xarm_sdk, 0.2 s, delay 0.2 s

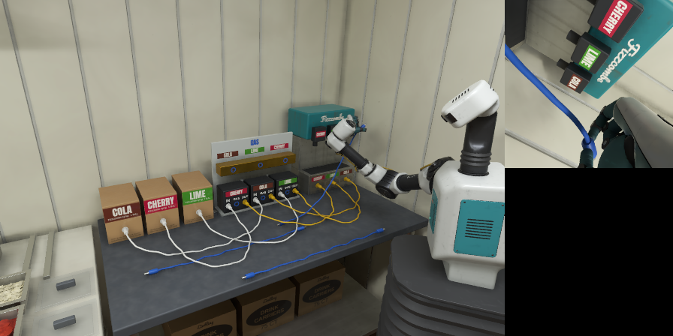R 322 -650 394, -72 -69 -13, 69 -73 4, 4, tips 18 33 106, 18 59 109, 6 45 63, -10 42 56, -22 42 51. Base. Camera 281 941 753, 33 -88 -35, -94 -35 0
arm.set_servo_cartesian([321.9, -649.7, 394.0, 162.2, 82.4, 25.8])
arm.set_gripper_position(35)
arm.move_thumb(18.1, 33.1, 106.3)
arm.move_index(18.2, 59.1, 109.2)
arm.move_middle(6.3, 45.1, 63.1)
arm.move_ring(-10.5, 42.5, 55.9)
arm.move_little(-22.0, 41.8, 51.0)
base.move(0.0, 0.0, 0.0)

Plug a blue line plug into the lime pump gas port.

arm.set_servo_cartesian([293.8, -656.5, 490.5, 160.3, 84.3, 25.1])
arm.set_gripper_position(0)
arm.move_thumb(19.4, 51.1, 96.2)
arm.move_index(22.1, 41.9, 97.7)
arm.move_middle(6.3, 44.4, 63.8)
arm.move_ring(-10.7, 42.7, 55.6)
arm.move_little(-21.3, 40.9, 51.7)
